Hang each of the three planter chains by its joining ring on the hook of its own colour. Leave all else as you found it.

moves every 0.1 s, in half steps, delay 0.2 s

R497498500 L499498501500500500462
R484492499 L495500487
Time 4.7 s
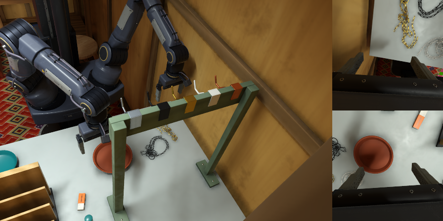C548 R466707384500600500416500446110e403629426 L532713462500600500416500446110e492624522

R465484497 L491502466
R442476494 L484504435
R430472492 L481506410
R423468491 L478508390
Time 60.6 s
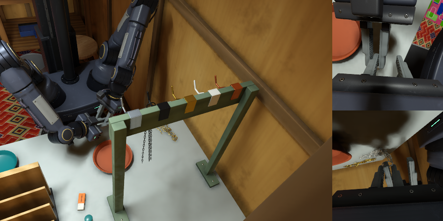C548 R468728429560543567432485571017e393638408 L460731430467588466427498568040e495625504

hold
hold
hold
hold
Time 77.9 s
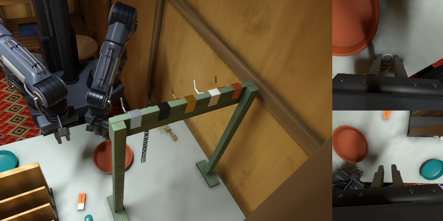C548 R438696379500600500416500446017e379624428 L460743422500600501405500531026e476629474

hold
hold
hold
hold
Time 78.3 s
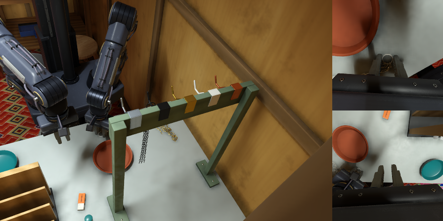C548 R438696379500600500416500446017e379624428 L460743422500600501405500531026e476629474

hold
hold
hold
L501474501
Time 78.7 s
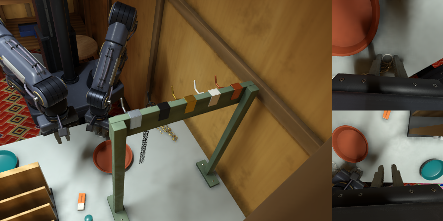C548 R438696379500600500416500446017e379624428 L460743422500600501405500531026e476629474

L504446501500498500500
L510410501497492500500
L517392502497488500500
L527378501494484497500
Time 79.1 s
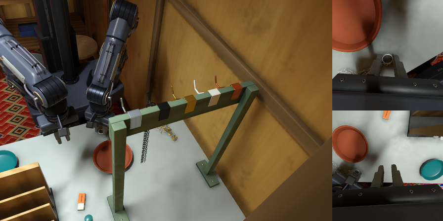C548 R438696379500600500416500446017e379624428 L461736422500600500405500530026e477627478

L538374498489480495500
L548376496483478492500
L558378494477476489500
L566384491473474491500
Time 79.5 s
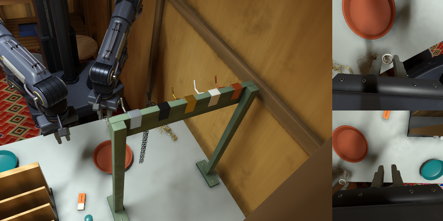C548 R438696379500600500416500446017e379624428 L469708421503600492401505516026e480621498

L572386488470474491500
L579392487467474491500
L585392487464474491500
L589394485463474492500
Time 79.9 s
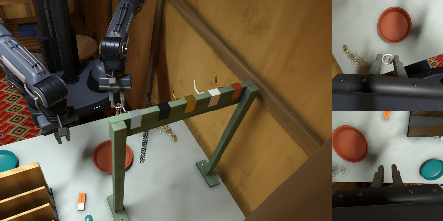C548 R438696379500600500416500446017e379624428 L481688419511596476401511499026e482620509

L592394485462474494500
L592398482463476495500
L591400479463478495500
L593400475465480497500
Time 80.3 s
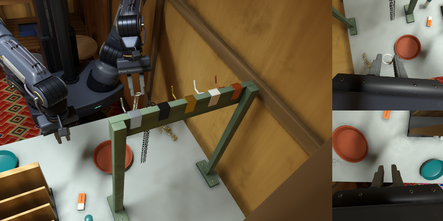C548 R438696379500600500416500446017e379624428 L502664415523585453404512476026e485621521

L593398472463482498500
L590398470465484499500
L585400465469486498500
L573400459474490498500
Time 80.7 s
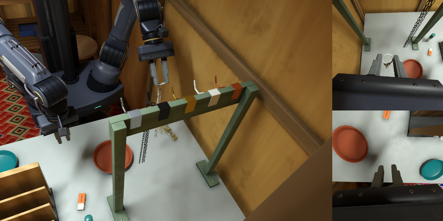C548 R438696379500600500416500446017e379624428 L521644409531571437408505461026e486621520

L560408458482494496500
L540428467489498497500
L526448475
L510472487
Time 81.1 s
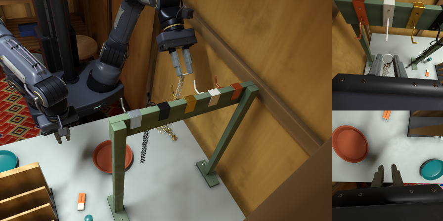C548 R438696379500600500416500446017e379624428 L533627402535562430410501456026e486621512

hold
hold
hold
hold
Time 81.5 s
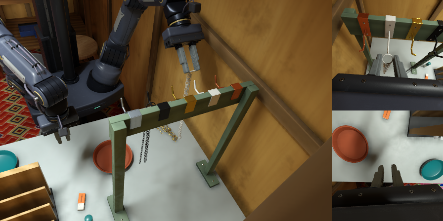C548 R438696379500600500416500446017e379624428 L536622399535562429410500456026e487622505

hold
hold
hold
hold
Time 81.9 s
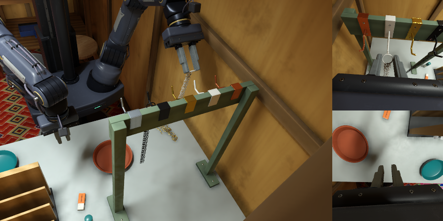C548 R438696379500600500416500446017e379624428 L535622399535561429410500456026e487622505

hold
hold
hold
hold
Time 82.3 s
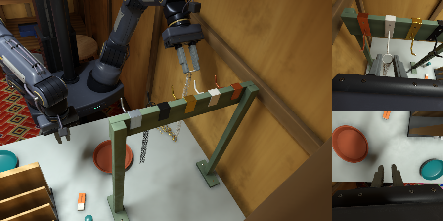C548 R438696379500600500416500446017e379624428 L535622399535561429410500456026e487622505

hold
hold
L505506489
L512514476500498500500
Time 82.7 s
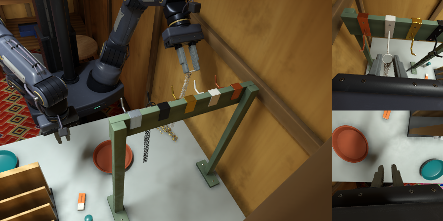C548 R438696379500600500416500446017e379624428 L535622399535561429410500456026e487622505

R500500500 L513522471
L509522479
L507522484
L507522487497500500500
